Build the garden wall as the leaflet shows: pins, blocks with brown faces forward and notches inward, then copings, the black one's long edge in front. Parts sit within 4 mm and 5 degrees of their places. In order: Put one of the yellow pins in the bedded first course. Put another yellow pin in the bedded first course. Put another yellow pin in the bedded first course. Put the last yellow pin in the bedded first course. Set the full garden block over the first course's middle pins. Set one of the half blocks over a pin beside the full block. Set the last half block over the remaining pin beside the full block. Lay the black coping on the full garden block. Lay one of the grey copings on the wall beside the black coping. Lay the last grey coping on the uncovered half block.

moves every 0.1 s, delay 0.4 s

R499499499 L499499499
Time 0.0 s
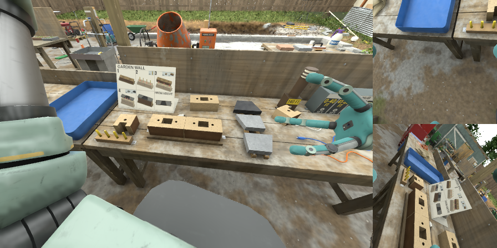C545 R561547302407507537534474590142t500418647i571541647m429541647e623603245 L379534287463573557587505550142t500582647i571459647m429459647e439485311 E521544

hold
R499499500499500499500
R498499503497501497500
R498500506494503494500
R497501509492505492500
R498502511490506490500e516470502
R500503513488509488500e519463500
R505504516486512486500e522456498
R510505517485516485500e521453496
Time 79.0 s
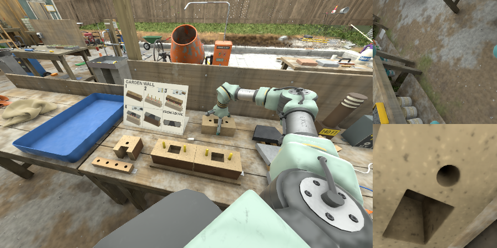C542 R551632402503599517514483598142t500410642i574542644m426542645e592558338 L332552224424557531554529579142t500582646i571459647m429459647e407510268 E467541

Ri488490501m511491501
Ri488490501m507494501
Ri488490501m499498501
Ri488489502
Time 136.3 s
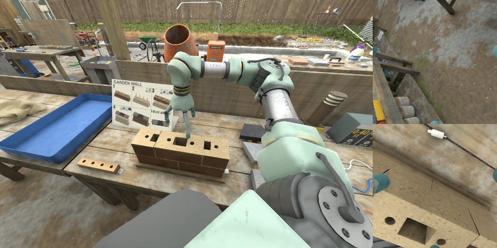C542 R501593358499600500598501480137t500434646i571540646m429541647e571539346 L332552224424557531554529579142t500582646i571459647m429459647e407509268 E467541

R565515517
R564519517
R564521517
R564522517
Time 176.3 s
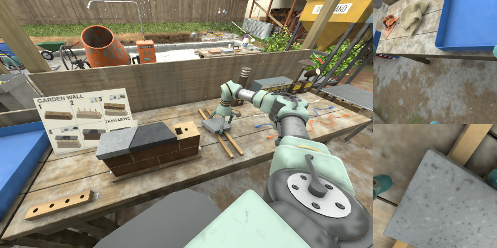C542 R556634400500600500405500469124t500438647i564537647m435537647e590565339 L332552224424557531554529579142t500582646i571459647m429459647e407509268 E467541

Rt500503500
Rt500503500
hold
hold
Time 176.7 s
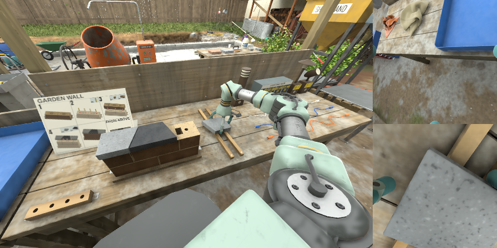C542 R556634400500600500405500469124t500442647i565537646m432539647e589565339 L332552224424557531554529579142t500582646i571459647m429459647e407509268 E467541

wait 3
Rt500493501i494496502m506497502
Rt500504501i479488503m521488504
Rt500497500i500501500m506497500
Rt500503499i501502499m497502499
Rm497504499
hold
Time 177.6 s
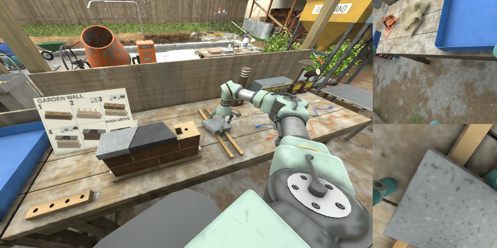C542 R556634400500600500405500469120t500441648i563535647m436536648e589565339 L332552224424557531554529579142t500582646i571459647m429459647e407509268 E467541

Rt500502500
Rt500502500
hold
R499498499
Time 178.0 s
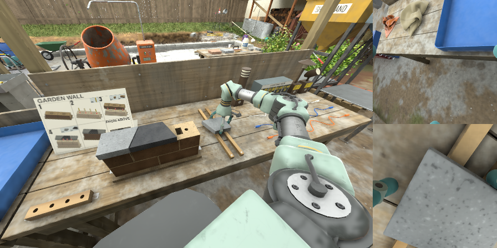C542 R556634400500600500405500469122t500444647i564537646m433538647e589565339 L332552224424557531554529579142t500582646i571459647m429459647e407509268 E467541

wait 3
Rt500500501i483490503m516491504
Rt500514500i465480502m534480504
Rt500526496i451472496m548472498
Rt500523496i452475495m547475497
Ri452478495m547478497
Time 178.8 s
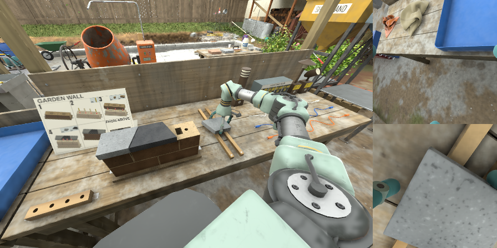C542 R556634400500600500405500469118t500446647i563536646m435537647e589565339 L332552224424557531554529579142t500582646i571459647m429459647e407509268 E467541

hold
Rm547479497
hold
hold
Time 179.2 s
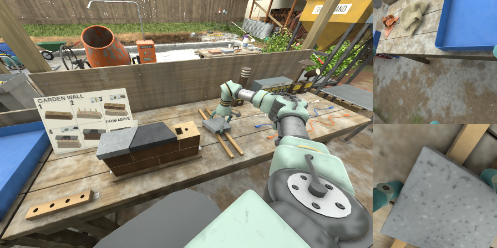C542 R556634400500600500405500469109t500451647i562531647m437532648e589565339 L332552224424557531554529579142t500582646i571459647m429459647e407509268 E467541

R500498498
R500496498
R500491498
R499486498i451479495m548480497
R497477497
R493468494
R489460490
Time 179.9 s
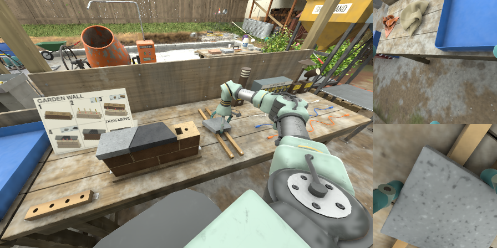C542 R556634400501600500405500469109t500451647i562531648m437531648e589564339 L332552224424557531554529579142t500582646i571459647m429459647e407509267 E467541

R485451485
R479446480
R475443476
R470443472i451481495m548481497
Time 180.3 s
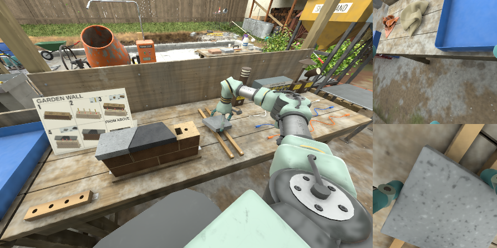C542 R554626399501600500405501469109t500451648i562530648m437531649e590561338 L332552224424557531554529579142t500582646i571459647m429459647e407509267 E467541

R467443469
R463446466
R460450463
R458456461
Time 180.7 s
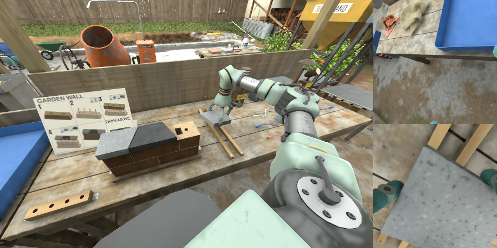C542 R547610392501600500405501469109t500451648i562531648m437531649e592555338 L332552224424557531554529579142t500582646i571459647m429459647e407509267 E467541

R456461459
R453468456
R452474455
R453479456m549482497
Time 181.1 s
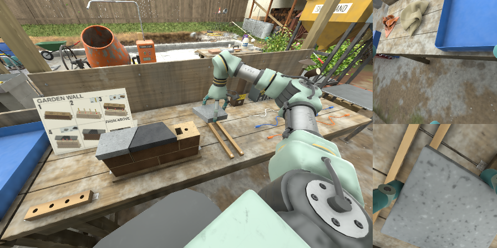C542 R534594381501600500405501469109t500451648i561531648m437531649e589550339 L332552224424557531554529579142t500582646i571459647m429459647e407509267 E467541

R457484459
R463487465
R471490471
R479493480
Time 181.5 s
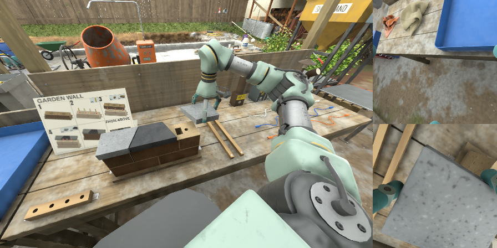C542 R520586368501600500405501469109t500451648i561531648m437532649e583547342 L332552224424557531554529579142t500582646i571459647m429459647e407509267 E467541

R487495486t500520496i450481494e489499504
R493496492e494498502
Re497499501
hold
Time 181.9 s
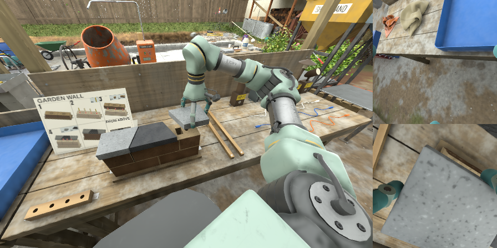C542 R507583357501600500405501469109t500451647i562531648m438532649e573545347 L333552224424557531554529579142t500582646i571459647m429459647e408509267 E467541

hold
hold
R499499498500500502500
R497503497
